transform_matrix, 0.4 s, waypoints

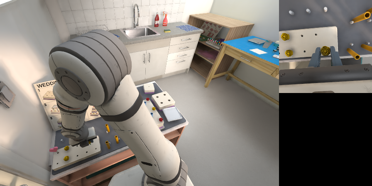R 370 274 107, 20 1 -98, 3 -100 -1, 24. Base. Camera 0 121 744, 68 -26 -69, -36 -93 0
matrix: 0.979 0.029 0.204 0.370 0.028 -1.000 0.011 0.274 0.204 -0.005 -0.979 0.107; gripper: 0.024
base: 0.000 0.000 0.000

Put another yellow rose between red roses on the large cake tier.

matrix: 0.978 0.028 0.204 0.436 0.027 -1.000 0.007 0.151 0.204 -0.002 -0.979 0.146; gripper: 0.020
